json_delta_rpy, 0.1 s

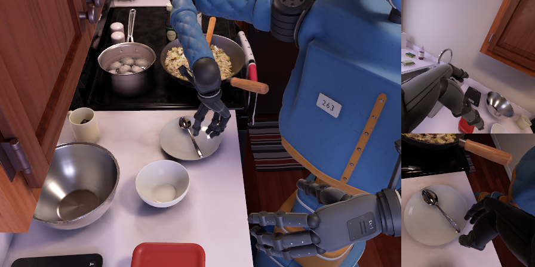R 277 -330 102, 46 -6 -88, -86 20 -47, 39, tips 17 19 123, 26 74 125, 6 75 125, -13 40 66. L 529 75 406, 2 -87 -49, -100 2 -9, 96, tips 17 13 122, 29 -106 124, 6 -107 125, -18 -107 121. Camera 864 223 909, -51 -49 -71, -70 72 0

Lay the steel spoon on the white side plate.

{"right": {"position": {"x": 4.3, "y": 2.9, "z": 12.0}, "grip": 0.42}}
